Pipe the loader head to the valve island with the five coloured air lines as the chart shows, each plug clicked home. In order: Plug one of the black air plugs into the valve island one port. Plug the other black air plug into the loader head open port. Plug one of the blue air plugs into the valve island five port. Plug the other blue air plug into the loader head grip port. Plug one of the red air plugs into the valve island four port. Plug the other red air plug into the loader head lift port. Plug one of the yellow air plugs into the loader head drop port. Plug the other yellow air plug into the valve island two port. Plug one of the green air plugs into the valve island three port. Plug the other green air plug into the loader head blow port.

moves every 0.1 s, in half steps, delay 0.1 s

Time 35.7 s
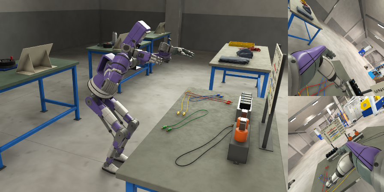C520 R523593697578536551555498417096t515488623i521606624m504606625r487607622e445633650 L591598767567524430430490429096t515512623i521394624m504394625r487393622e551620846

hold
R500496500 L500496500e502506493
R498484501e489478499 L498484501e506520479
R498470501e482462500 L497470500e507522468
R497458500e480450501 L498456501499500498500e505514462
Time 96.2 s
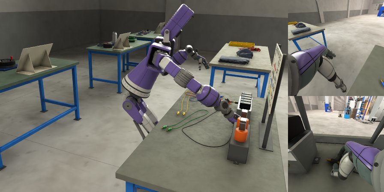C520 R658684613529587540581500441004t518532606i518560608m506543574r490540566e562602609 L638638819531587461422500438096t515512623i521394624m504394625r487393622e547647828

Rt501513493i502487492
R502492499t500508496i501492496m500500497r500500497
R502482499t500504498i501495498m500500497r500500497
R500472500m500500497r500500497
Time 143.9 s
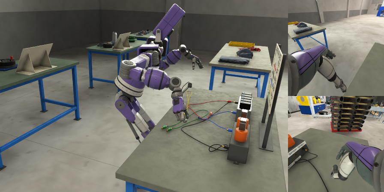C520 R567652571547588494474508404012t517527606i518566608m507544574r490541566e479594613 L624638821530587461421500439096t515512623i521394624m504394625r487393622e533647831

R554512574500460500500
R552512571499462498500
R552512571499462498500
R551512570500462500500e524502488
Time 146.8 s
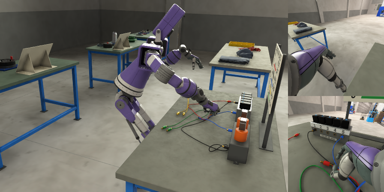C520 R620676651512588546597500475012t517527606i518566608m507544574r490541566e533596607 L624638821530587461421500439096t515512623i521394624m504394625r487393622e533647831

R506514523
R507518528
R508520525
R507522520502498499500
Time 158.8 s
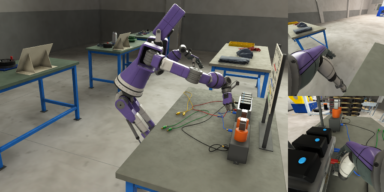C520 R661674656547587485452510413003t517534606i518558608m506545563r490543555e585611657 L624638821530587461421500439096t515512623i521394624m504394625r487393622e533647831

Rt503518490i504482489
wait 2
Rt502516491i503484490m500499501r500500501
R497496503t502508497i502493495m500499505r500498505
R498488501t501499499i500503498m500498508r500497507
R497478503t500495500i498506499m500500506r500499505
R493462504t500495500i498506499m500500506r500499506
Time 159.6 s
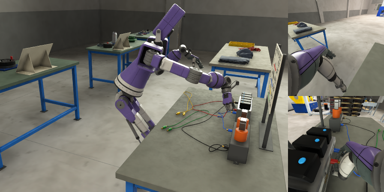C520 R660672656547587485453510412004t517533606i519561607m506543569r490540561e585610656 L624638821530587461421500439096t515512623i521394624m504394625r487393622e533647831

R482454507m500500504
R466452515t500499500i500501500
R452448524e487464459
R444446526e488450461
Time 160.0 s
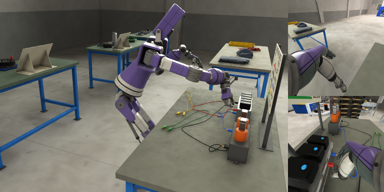C520 R655662659547587485453511412011t517529606i518565607m506544574r490540566e583604649 L624638821530587461421500439096t515512623i521394624m504394625r487393622e533647831

R441446523e489446465
R444452521e492444475
R452458517e495442481
R459464513e495448488
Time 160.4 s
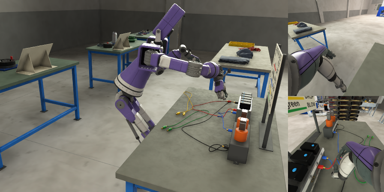C520 R643651663548587485453511412010t517529606i518565607m506544574r490540566e581592642 L624638821530587461421500439096t515512623i521394624m504394625r487393622e533647831

R468472511e496462493
R484482506e497476497
R494498502e499494498
Re501494504
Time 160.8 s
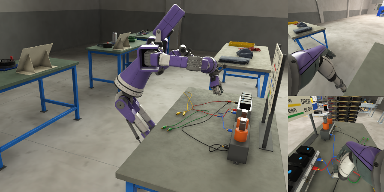C520 R637646665547587485453510412010t517529606i518565607m506544574r490540566e581587641 L624638821531587461421500439096t515512623i521394624m504394625r487393622e534647831

hold
hold
hold
hold
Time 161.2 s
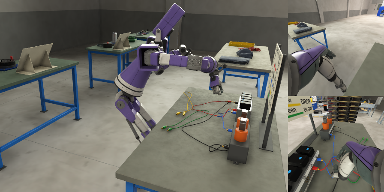C520 R637646665547587485453510413010t517529606i518565607m506544574r490540566e581587642 L624638821530587461421500439096t515512623i521394624m504394625r487393622e533646831

B504502500
B515509501
B528517502
B537522502
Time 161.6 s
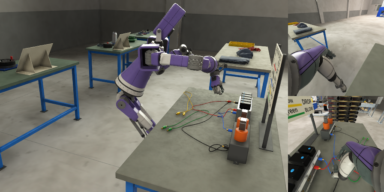C520 R643646668547587485453511412010t517529606i518565607m506544574r490540566e587587644 L629637824531587461421500438096t515512623i521394624m504394625r487393622e539646834

B539523502
B532518501
B518510501
hold
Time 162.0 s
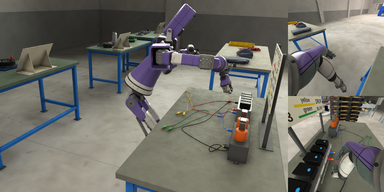C520 R659647675547587485453510412010t517529606i518565607m506544574r490540566e602587651 L645639831530587461421499438096t515512623i521394624m504394625r487393622e553646840

hold
hold
hold
hold
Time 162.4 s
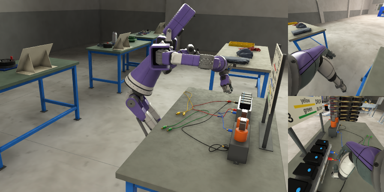C520 R658646675547587485453510412010t517529606i518565607m506544574r490540566e602587651 L643638831531587461421500438096t515512623i521394624m504394625r487393622e552646840

hold
hold
R502514527498494501500t500499500i500501500e512492521
R505528556498488501500e526482546
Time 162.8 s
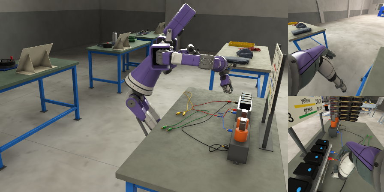C520 R658647677547587486455510411011t517529606i518565607m506544574r490540566e603586653 L643638831531587461421500438096t515512623i521394624m504394625r487393622e553646840

R507532577496484501500t500499500e531488562
R506534591496482501500e533502574
R504536596496480501500
R504536596496478501500
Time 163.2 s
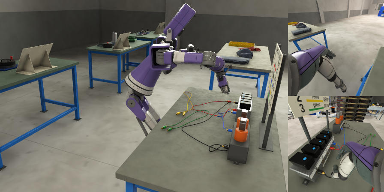C520 R659655696548587489467506406012t517528606i518566607m506544574r490540566e609586668 L644638831531587461422500438096t515512623i521394624m504394625r487393622e552646840

R504540596494476499500
R506544594494476499500
R509548579496478501500
R511550563496482501500
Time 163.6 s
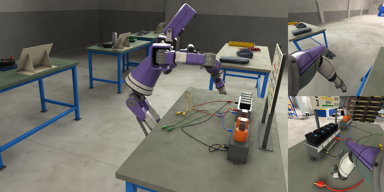C520 R660664715549587494483502401012t517528606i518566607m506544574r490540566e612593684 L644638831531587461422500438096t515512623i521394624m504394625r487393622e552646840

R514548545497486500500e500544544
R516546531499488498500e496550527
R511538517499492498500e494546515
R509530508499494498500e492540506
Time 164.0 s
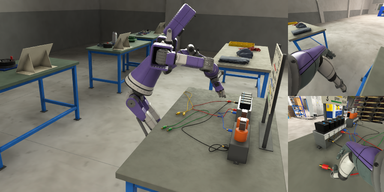C520 R663674723549587496491500400012t517528606i518566607m506544574r490540566e612603691 L644638831531587461421500438096t515512623i521394624m504394625r487393622e553646840

R505516503e496524501
hold
hold
hold
hold
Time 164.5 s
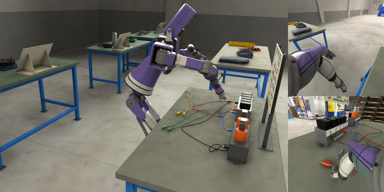C520 R664676723550587496493500400012t517528606i518566607m506544574r490540566e611606691 L644638831531587461421500438096t515512623i521394624m504394625r487393622e553646840

R513506500e497514503
R526512497501500502500e495526507
R530518496e492532509
R529520497e492532515
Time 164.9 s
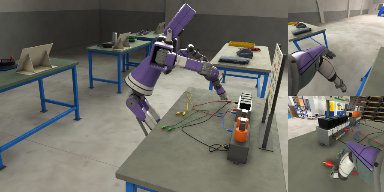C520 R668678723549587497493500400012t517528606i518566607m506544574r490540566e610610693 L644638831531587461421500438096t515512623i521394624m504394625r487393622e553646840

R520522499e492528515
R514522498e492524512
R507520499e492522509
R504516499e495518507
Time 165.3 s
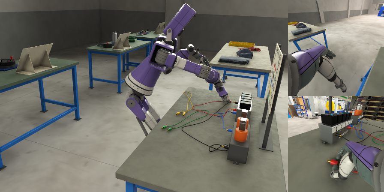C520 R672683723549587497493500400012t517528606i518566607m506544574r490540566e608615695 L644638831531587461421500438096t515512623i521394624m504394625r487393622e552646840

R500510500
R500504500500502500500
hold
R500502500500500500500
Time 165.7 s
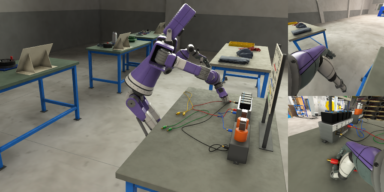C520 R672684723549587496492500400012t518528606i518566607m506544574r490540566e608617696 L643638831531587461421500438096t515512623i521394624m504394625r487393622e553646840

hold
Rt499499501i499500501
hold
Ri499501501
R500502500t500502500i500498500
Rt500505500i501495500
hold
Ri501495500
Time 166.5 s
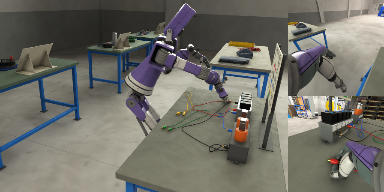C520 R672684723549587496492500400007t518531606i518563608m506544574r490540566e608617696 L643638831531587461421500438096t515512623i521394624m504394625r487393622e553646840

Ri500495500
Rt500497500i500499500
Rt500504497i501495497m500500499r500501499
Rt501512494i502489493m500500497r500500497
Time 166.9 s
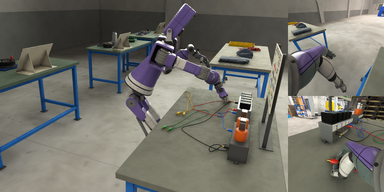C520 R672684722549587496492500400006t518531606i518560608m506544574r490540566e608617696 L643638831531587461421500438096t515512623i521394624m504394625r487393622e553646840

R500500500t502516492i503486491
R500492500t501510495i502490495m500500497r500500497
R500482500t500507497i501492497m500500497r500500497e501498492
R500472500t500506498i501493498m500500497r500500497e503494487
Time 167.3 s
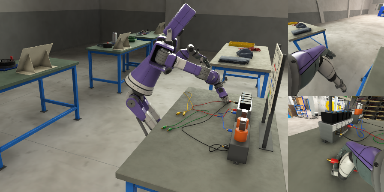C520 R672683723549587497492500400002t518534605i518559607m507544570r490540562e608616695 L644638831531587461421500438096t515512623i521394624m504394625r487393622e553646840

R497464500m500500497r500500497
R493454501m500500497r500501497
R487450500e510466481
R486452502i502492496m500500497r500501498e511458485
